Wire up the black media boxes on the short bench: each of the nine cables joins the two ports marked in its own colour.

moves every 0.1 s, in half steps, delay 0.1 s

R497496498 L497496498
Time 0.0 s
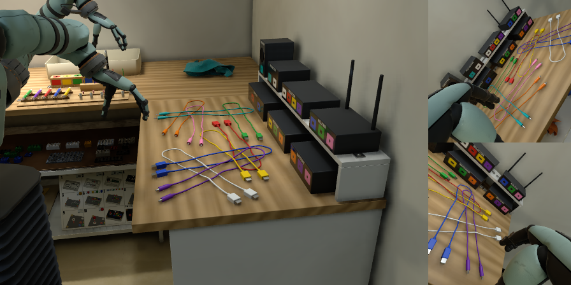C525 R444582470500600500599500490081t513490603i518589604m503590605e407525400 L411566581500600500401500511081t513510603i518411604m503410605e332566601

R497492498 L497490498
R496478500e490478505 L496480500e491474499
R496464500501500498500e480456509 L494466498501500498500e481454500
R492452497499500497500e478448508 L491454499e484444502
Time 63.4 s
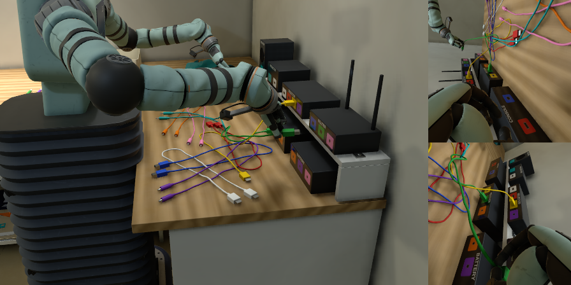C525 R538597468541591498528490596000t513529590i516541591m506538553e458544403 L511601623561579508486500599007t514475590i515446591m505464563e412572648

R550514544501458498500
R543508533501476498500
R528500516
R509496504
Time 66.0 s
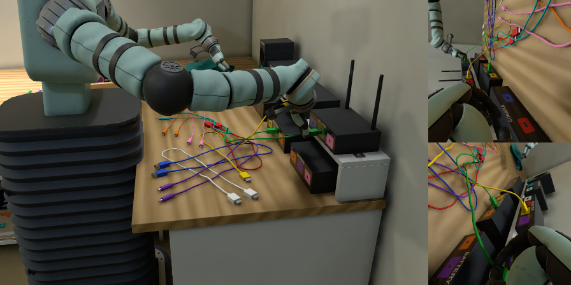C525 R553601477534594500501500600000t515528590i516541591m506538553e477552420 L512601624561579508486500599007t514475590i515446591m505464563e412572648

Rt501512494i502489492
Rt502514494i503488491
Rt502515493i503487490
hold
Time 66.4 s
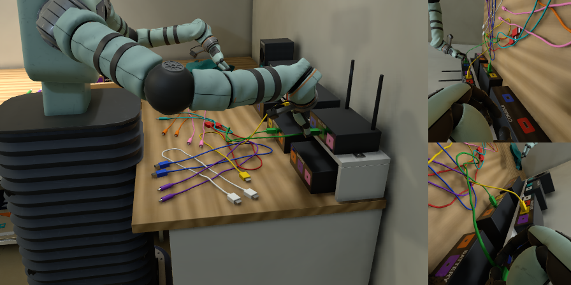C525 R554601477534594500501500600000t515528590i517541591m506538553e477552421 L512601624561579508486500599007t514475590i515446591m505464563e412572648

R507498497
R512498496
R516496498
R517496499
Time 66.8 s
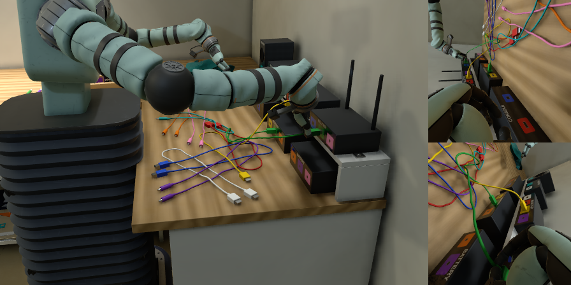C525 R554601477534594500501500600000t515528590i516541591m506538553e478552421 L511601624561579508486500599007t514475590i515446591m505464563e412572648

hold
hold
R506496499500502500500
R503496499
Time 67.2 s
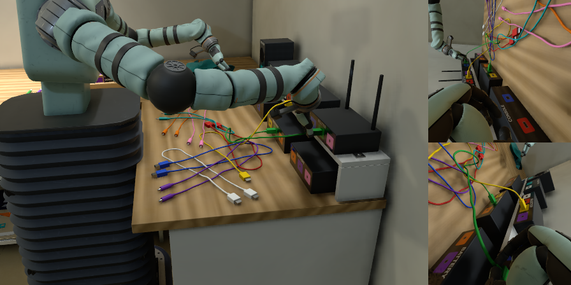C525 R555601477534594500501500600000t515528590i516541591m506538553e478552423 L511601624561579508486500599007t514475590i515446591m505464563e413572648

R501496498
hold
hold
L492498483497480508500
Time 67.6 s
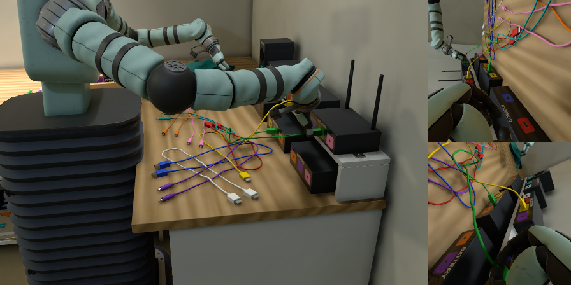C525 R555601477534594500501500600000t515528590i516541591m506538553e478552422 L512601624561579508486500599007t514475590i515446591m505464563e412572648

Rt501511495i502493494m500500502 L487500465496460514500e487500501
Rt500503499i499504499m500499504 L483500453492450516500e491508496
R501494498t500497500i498512500m500498507 L480500449488444519500e498514492
R487476499t500496501i498512501m499499507 L480500449486442517500e505522484
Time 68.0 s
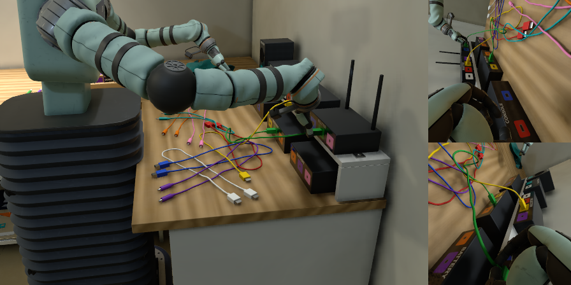C525 R555601477534594500501500600000t515528590i516542591m506537555e478552422 L509602618550584519462501593007t514475590i515446591m505464563e410572648

R467458496t500496501i499511501 L480498449485440516500e512534474
R437464483499498494500i499504501m500501503 L478498450482440513500
R416480468500498488500t500499500 L478496450482440510500
R422504443501494477500i500499500m500500501 L477496447480440509500
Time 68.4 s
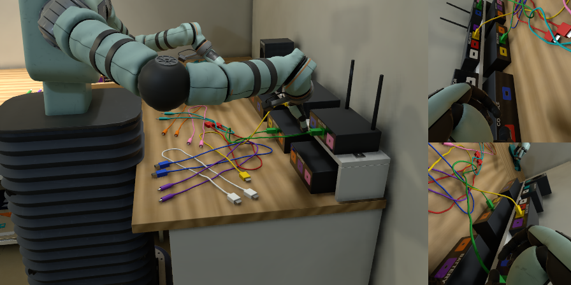C525 R549596475536593499501500600009t515525591i515555592m505536561e473547415 L505603607529592527425504566007t514475590i515446591m505464563e412579643

R442526424500492467500t500501500 L479498448478440508500
R462532426500492467500 L479502451477442506500e515558429
R473528438500494471500 L479502451477442502500
R485516464499496483500 L478504450478442500500
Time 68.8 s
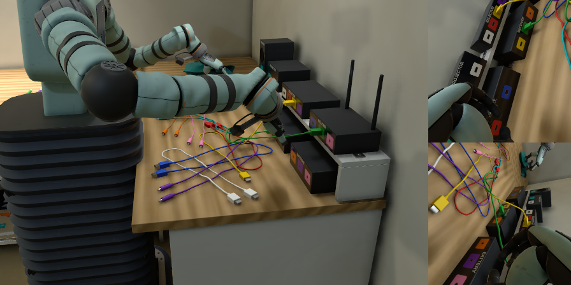C525 R537599461555583502496500600008t515525591i515554592m505536562e454547401 L500603595513597521404507526007t514475590i515446591m505464563e416590631

L476508452479442499500
L476520452479442496500
L477534454480446494500
L483556468487462494500e468518461
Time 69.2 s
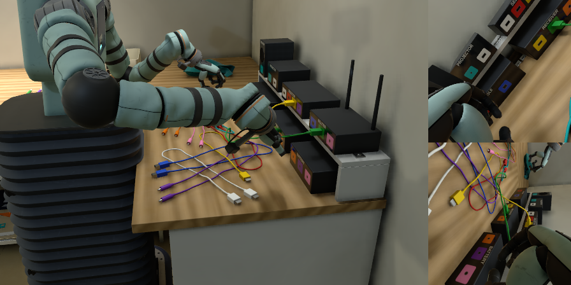C525 R535601456561579503495500600008t515525591i515554592m505536562e449548399 L495606584508599509402509481007t514475590i515446591m505464563e415602610

L489572481493478496500e469504504
L493566496
L496548502
L499524502
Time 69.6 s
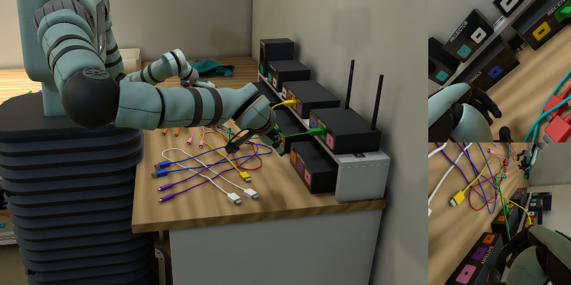C525 R535601456561579503495500600008t515525591i515554592m505536562e449548399 L493620578510599504408511461007t514475590i515446591m505464563e408604606

hold
hold
hold
hold
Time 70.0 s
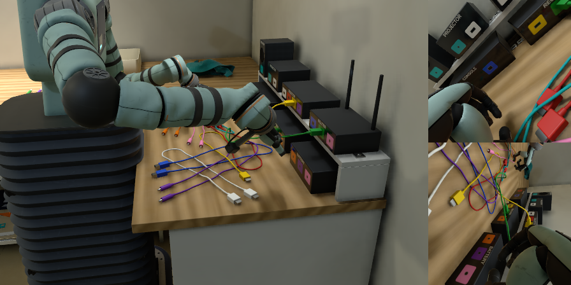C525 R535601456561579503495500600008t515525591i515554592m505536562e449548399 L493623578509599504408510461007t514475590i515446591m505464563e408604607

hold
R497496505 L498498503
hold
hold
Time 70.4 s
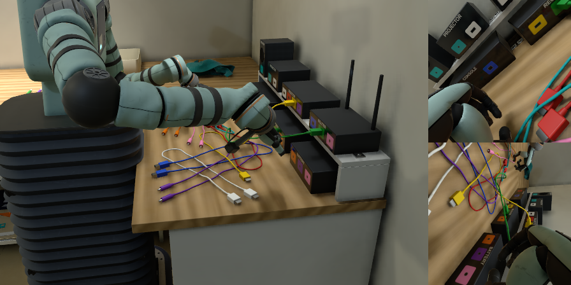C525 R535601456561579503495501600008t515525591i515554592m505536562e449548399 L493623579509599504408510461007t514475590i515446591m505464563e407604607

R498496503
hold
hold
L503512502
L506528502
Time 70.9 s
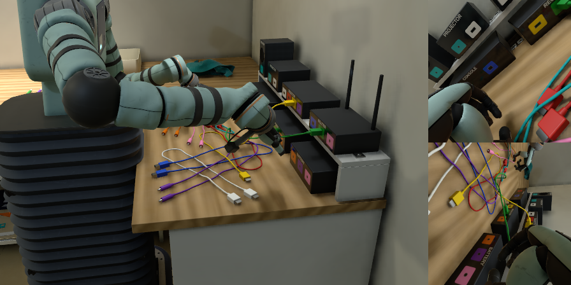C525 R535601457561579503495501600008t515525591i515554592m505536562e450548399 L493623579509599504408510462007t514475590i515446591m505464563e407604607

L504530500
L502526501
L499520502
L499514502
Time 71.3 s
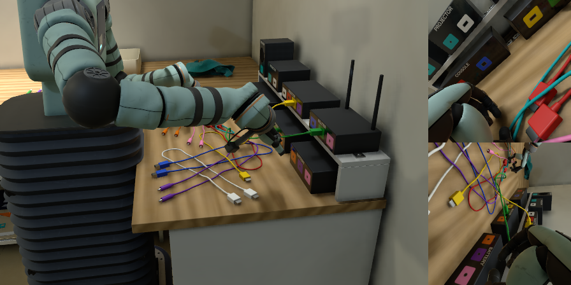C525 R535601457561579503495500600008t515525591i515554592m505536562e450548399 L494630579509599504408510461007t514475590i515446591m505464563e407603609

Le505498508
hold
R499498502 Lt501501501
hold
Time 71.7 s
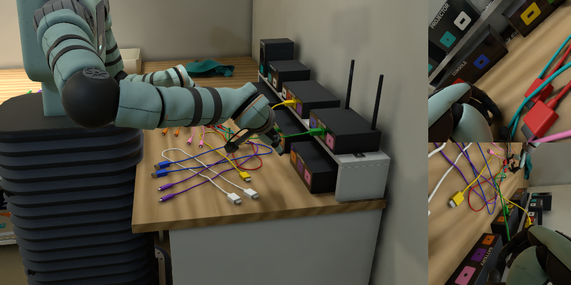C525 R535601457561579503495500600008t515525591i515554592m505536562e450548399 L494631579509599504408510462007t514474590i515446591m505464563e408603610

hold
Lt500496501i500505500
hold
Li500505500
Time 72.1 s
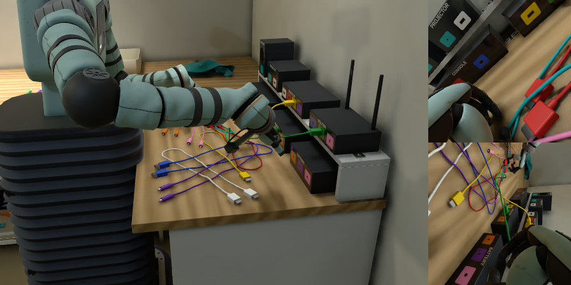C525 R535601457561579503495500600008t515525591i515554592m505536562e450548399 L495631579509599504408510462007t514475590i515447592m505464563e408603610

L499504502t501502500i501505500
Li501505500
Li501505500
Li500505500
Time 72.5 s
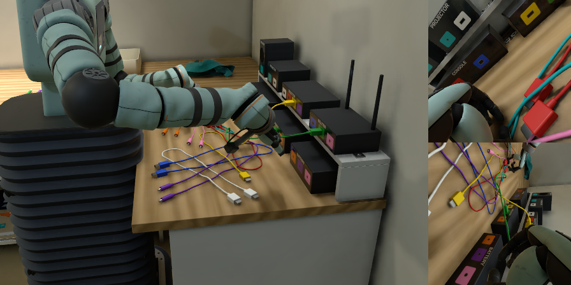C525 R535601456561579503495500600008t515525591i515554592m505536562e450548399 L494631579509599504408510462003t514474590i516453592m505464563e408603610

Li500505499
Lt500501501i500505499
Lt500499500i500501499
Lt501496500i501503498m500500498
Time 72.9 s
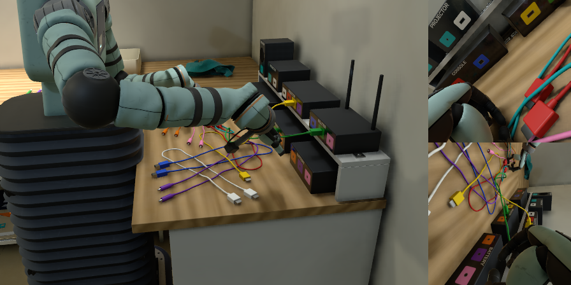C525 R535601457561579503495500600008t515525591i515554592m505536562e450548399 L495631579509599504408510462001t514475590i516459591m505464563e408603610

Lt501496501i501502499m501500500
R499496502 Lt500498501
Lt501497500i500502499
Lt501495498i500504497m500500498
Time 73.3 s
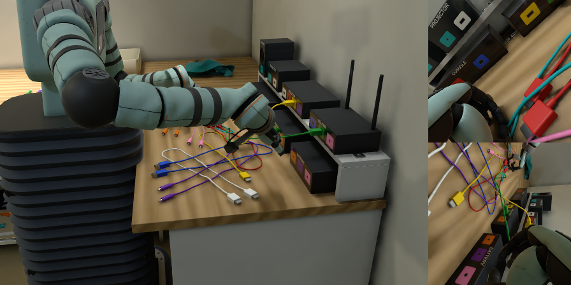C525 R535601456561579503495500600008t515525591i515554592m505536562e450548399 L494631578509599504408510462000t514473590i517461590m506464562e408603610

Lt501493498i501505497
L499498502m500500497
L499492502m500500497
L499486502
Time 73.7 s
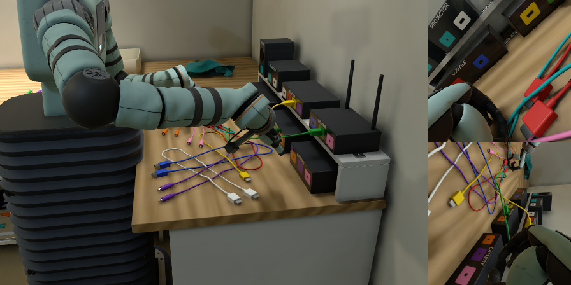C525 R535601456561579503495500600008t515525591i515554592m505536562e450548399 L494631578509599504408510462000t514471589i517462590m506464560e408603610

L501480498m500500497
L504476498
L507474497m500500497
L505478496
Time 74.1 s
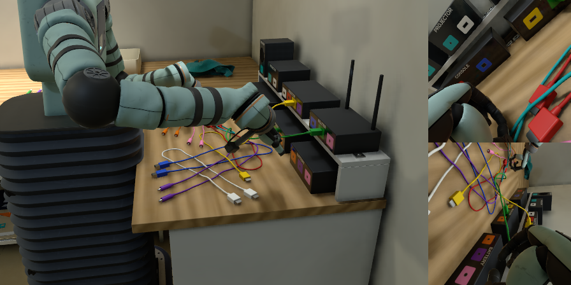C525 R535601457561579503495500600008t515525591i515554592m505536562e449548399 L495628578509599504408510461000t514470590i517462590m506464557e409604608

L502488497i501502497m500500498
Li500501498m500499498
Lt501497499i500500499
Lt501499500i500499500m500499500
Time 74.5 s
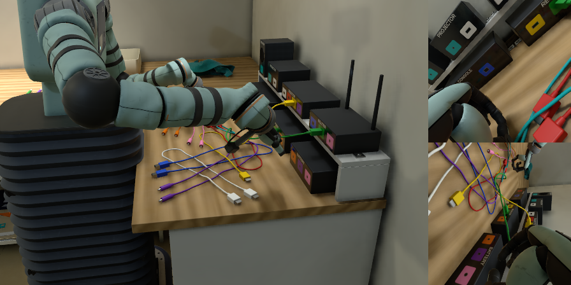C525 R535601456561579503495500600008t515525591i515554592m505536562e449548399 L496625577509599504408510462000t514469589i517461590m506463554e410604606

L499498497500510500500i500498500
L502498489500532500500t500502500i499494501m500500502e513482546
L503496485500546500500t500505500i498489501m499501506e519470567
L504496483498550499500t500505501i498488501m499500505e523466567
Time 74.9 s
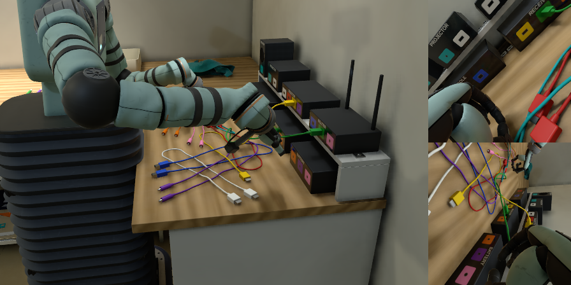C525 R535601456561579503495500600008t515525591i515554592m505536562e449548399 L497625576510599503403510476000t515470590i516456591m506463555e411602611

L501498487498540499500e518472550
L500500496m500500502
L498506499i500499500m500500502
L498514499499502502500
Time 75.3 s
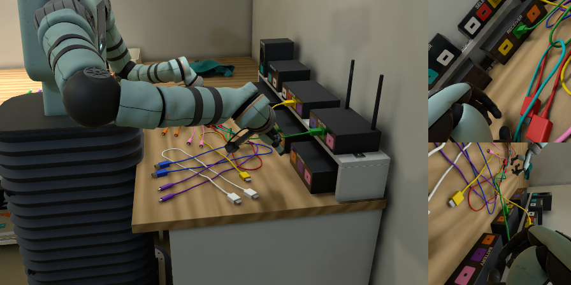C525 R535601457561579503495501600008t515525591i515554592m505536562e449548399 L498626573511599501401511498007t515474591i515446592m505463560e414597621

L499518502m500500502
L499516502
L497514501
L497510501
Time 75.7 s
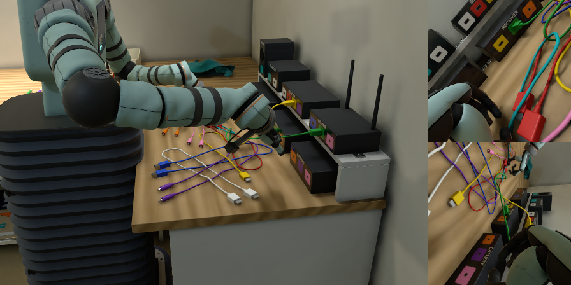C525 R535601457561579503495500600008t515525591i515554592m505536562e449548399 L498630573510600500401510499008t515475591i515446592m505463562e414597621

L499506502
hold
Lt500501501
L499500502
Lt500502501
Lt500497501i500505500
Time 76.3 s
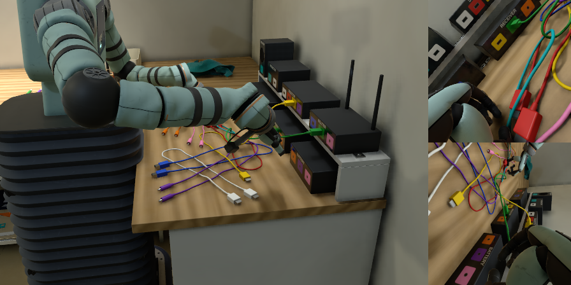C525 R535601456561579503495500600008t515525591i515554592m505536562e449548399 L498631573510600500401510499007t514474590i515446592m505463562e413597621

L501500503
L502500501i500505500
Li501505500
Lt501498500i501505500
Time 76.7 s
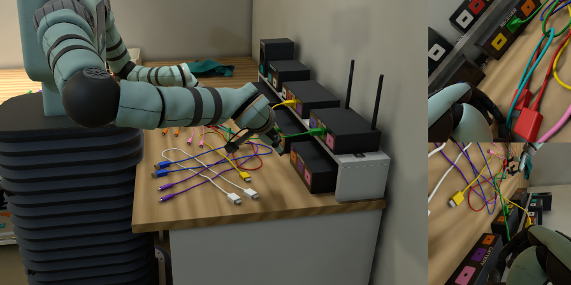C525 R535601457561579503495500600008t515525591i515554592m505536562e449548399 L498631573510600500401510499002t514472590i515450592m505463562e414597621

Lt501498500i501505500
Lt500497500i500505499
Lt500496500i500505499
L499496502i500505499
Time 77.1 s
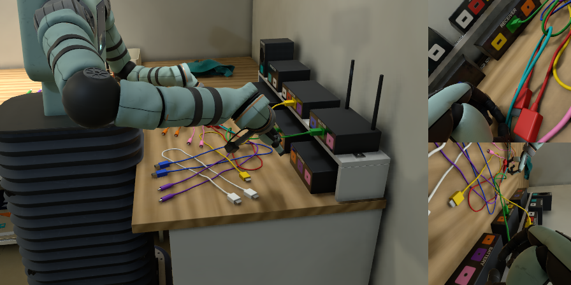C525 R535601457561579503495500600008t515525591i515554592m505536562e449548399 L498631573510600500401510499000t514470590i516456592m505463562e414597621

L499490502t501496500i501504499
L500484500t501495500
L501478498t501497499
L502476497t501497498i501504497
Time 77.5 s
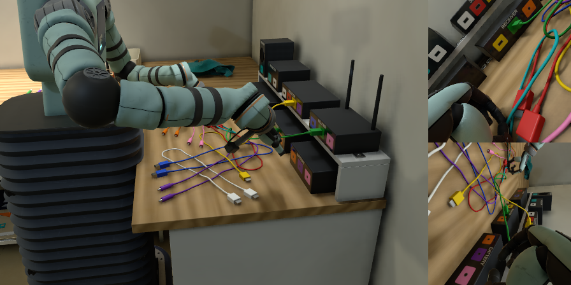C525 R535601457561579503495500600008t515525591i515554592m505536562e449548399 L498630573510600500401510499000t514468591i516458593m505463562e414597621

L503476495t501494496i501507495m500500498
L503482495t501493496i501507494m500500497
L501490498
Lm500500497
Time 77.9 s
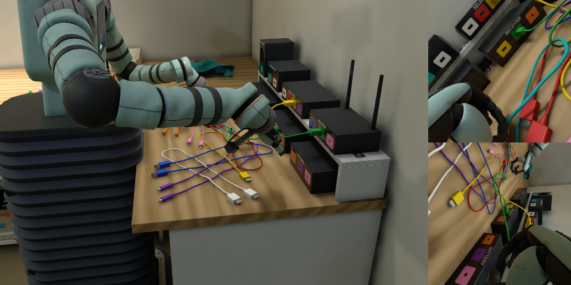C525 R535601456561579503495500600008t515525591i515554592m505536562e449548399 L499625572510600500401510499000t514468591i516458592m505463560e416598620

hold
Lm500500497
L497494501
L502480497501502498500m500500498
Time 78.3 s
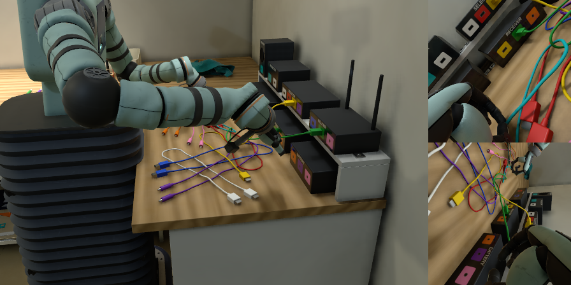C525 R535601457561579503495500600008t515525591i515554592m505536562e449548399 L499625572510600500401510499000t514468591i516458592m505463557e416598620

L506462490501504498500m500500498e524494499
L510446485500506500500m500500498
L514438483499508502500m500500498
L514434483498508499500m500499498
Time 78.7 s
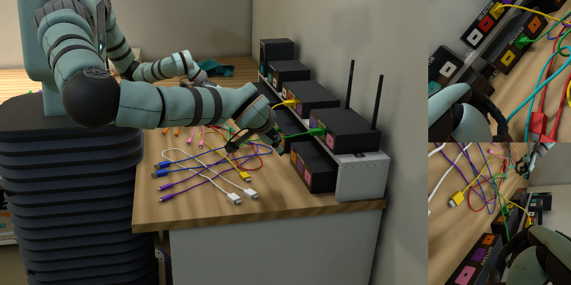C525 R535601457561579503495501600008t515525591i515554592m505536562e449548399 L501618570510599500401510501000t514468591i516458592m505463555e420597619

L512434484498508499500
L510434485500508500500
L510432485500508500500
L509432487500508500500e549482486
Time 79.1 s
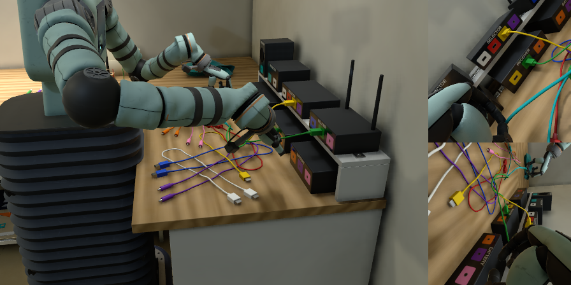C525 R535601457561579503495500600008t515525591i515554592m505536562e449548399 L504604566510599499401510508000t514468591i516458592m505462553e429595616

L509432487500508500500
L508432488500508500500
L508432488500508500500
L508432488500508500500
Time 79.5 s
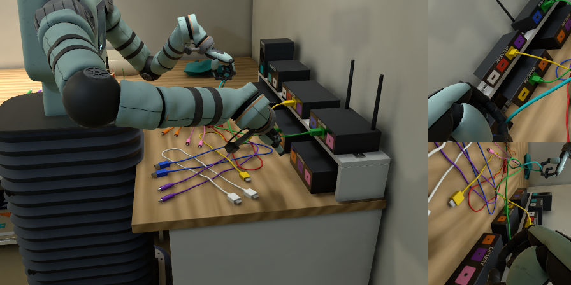C525 R535601456561579503495500600008t515525591i515554592m505536562e449548399 L507589563510599499401510514000t514468591i516458592m505462553e440591612

L508434488500508500500
L506440490500506500500
L505448492500506500500
L502468497i501506496
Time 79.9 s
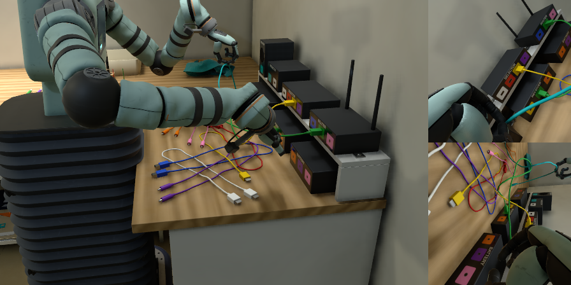C525 R535601456561579503495500600008t515525591i515554592m505536562e449548399 L509576560510599498402510519000t514467591i516459591m505462553e450585609

hold
Li501506496
Li500504497
L497498501
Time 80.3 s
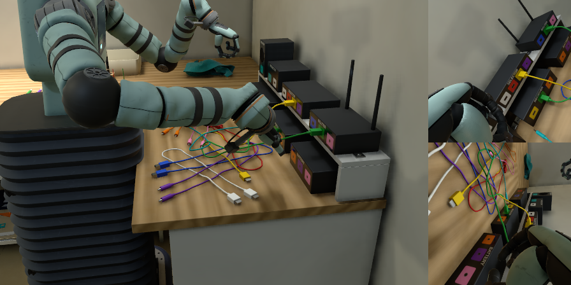C525 R535601457561579503495500600008t515525591i515554592m505536562e449548399 L509572559510600498403510521000t515467591i517459591m505462553e453583608

hold
Lt501495497i501504497
Lt501500499i500498499m500502503
Lt500506500i499490500m500503505
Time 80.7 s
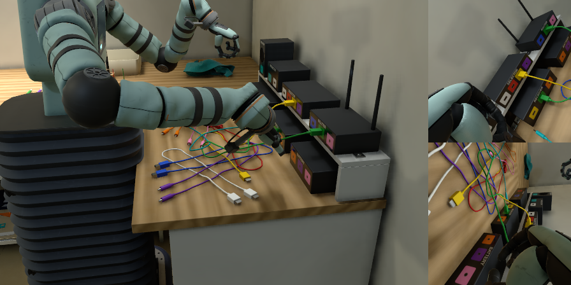C525 R535601456561579503495500600008t515525591i515554592m505536562e449548399 L509572559510600498403510521000t514467590i516459591m505462553e453583608

Lt500509501i498487501m500502507
Lt500508500m500500505
Lm500499505
Lt500501500i500499500
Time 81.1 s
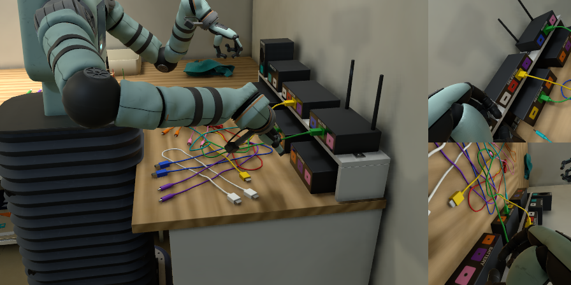C525 R535601456561579503495500600008t515525591i515554592m505536562e449548399 L509572559510600498403510521007t514475590i515446592m505464560e453583608

hold
hold
hold
L501502503501506498500
L511512502504522498500
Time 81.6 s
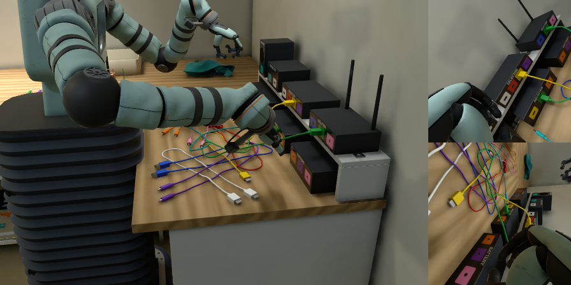C525 R535601456561579503495500600008t515525591i515554592m505536562e449548399 L509572559510599498403510522008t514475591i515446592m505464562e453583608

L519522500509538497500
L525530502512550493500
L528536501512556493500
L529536500511560490500e490506505
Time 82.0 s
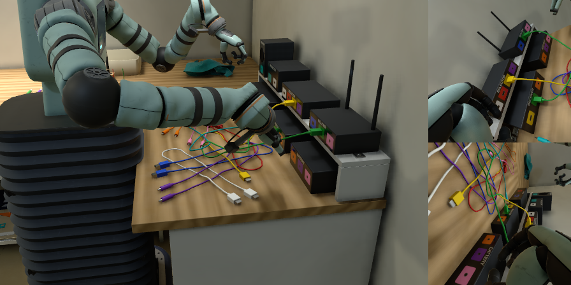C525 R535601456561579503495500600008t515525591i515554592m505536562e449548399 L515578559513599502415510551008t514475590i515446592m505464563e451584611

L531538501509560489500e493506500
L529540502509558487500e497504501
L528546501509558487500e499504497
L528556501507560485500e501504491
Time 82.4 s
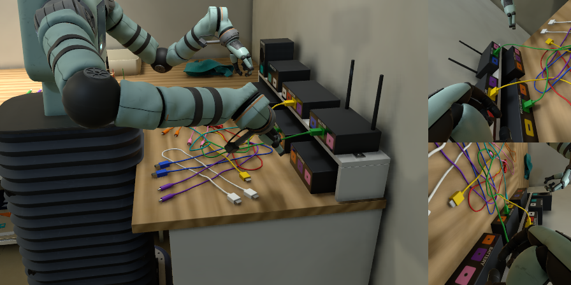C525 R535602456561579503495500600008t515525591i515554592m505536562e449548399 L522588559521598502446510584008t514475590i515446592m505464563e449584612

L525570502504556486500e498506484
L519588503503544488500e492514478
L513596501501530491500e488520474
L504590500502516494500e485522476
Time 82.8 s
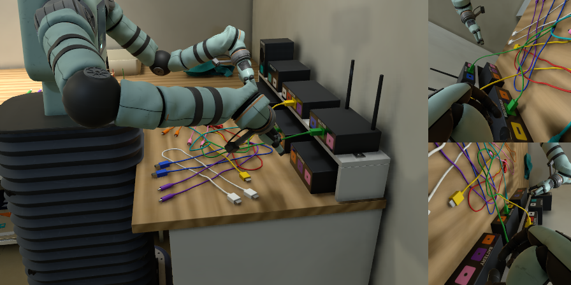C525 R535601456561579503495501600008t515525591i515554592m505536562e449548399 L528606559529596495481511598008t514475590i515446592m505464563e449586609

L499578502e482520479
L497558501
L496538502
L496516502
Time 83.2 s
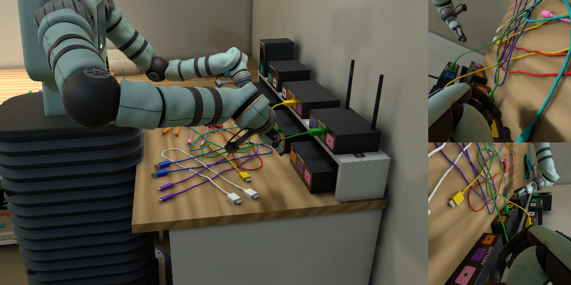C525 R535601456561579503495500600008t515525591i515554592m505536562e449548399 L528622559530595494486510598008t514475590i515446592m505464563e445591604

hold
hold
L499512502500498500500
L499530502501496498500
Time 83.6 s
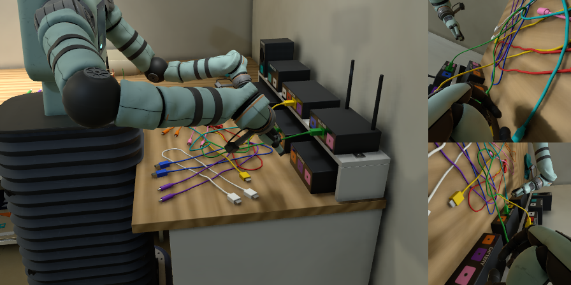C525 R535601456561579503495500600008t515525591i515554592m505536562e449548399 L528623559531595495486510598008t514475590i515446592m505464563e445591604

L497532501
L497526501
L497520501
L497514501
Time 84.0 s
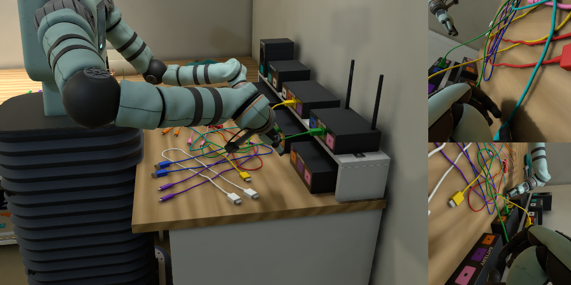C525 R535601456561579503495500600008t515525591i515554592m505536562e449548399 L528631559531595495484510598008t514475590i515446592m505464563e443593602

L499506502
hold
Lt501501501
hold
Lt501498502i500503500
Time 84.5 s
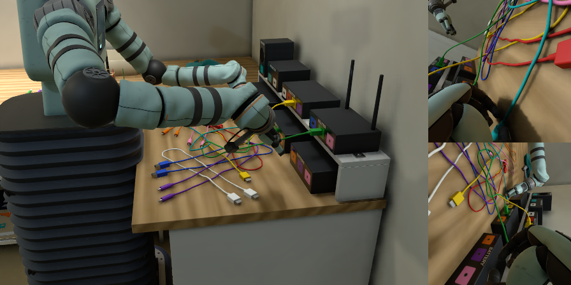C525 R535601456561579503495500600008t515525591i515554592m505536562e449548399 L528632559531595496484510598007t514474589i515446592m505464563e443593602

L499502502498500499500t501496501i501505500
Li501505500
Li501505500
Li500505500
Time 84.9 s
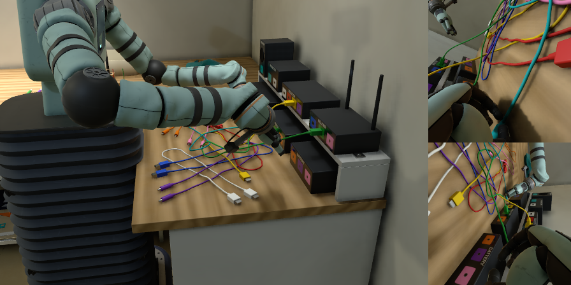C525 R535601457561579503495500600008t515525591i515554592m505536562e449548399 L528632559532595495484510598002t514472590i516450592m505464563e443593602

Li500505500
Lt500498501i500505500
Lt501502501i500501500
Lt501496498i501504497m500500499
